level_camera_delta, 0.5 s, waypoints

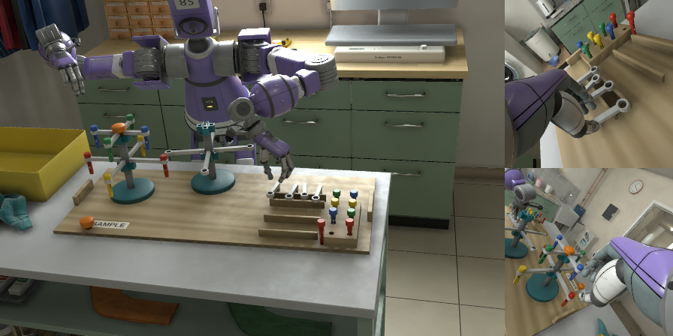R -604 629 1736, 18 93 -33, 46 -37 -80, 22, tips 15 29 124, 24 66 126, 6 65 126, -10 40 66. L -3 863 1514, -1 100 -4, -92 0 39, 19, tips 15 -30 124, 24 -64 126, 6 -64 125, -10 -40 66. Base. Camera 934, -4 48 88, 100 9 0

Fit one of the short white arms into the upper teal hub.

R500500500500500500501t500500500i500500500m500500500r500500499 L500512499499498500501t500501500i500500500m500500500r500500500 B500500500
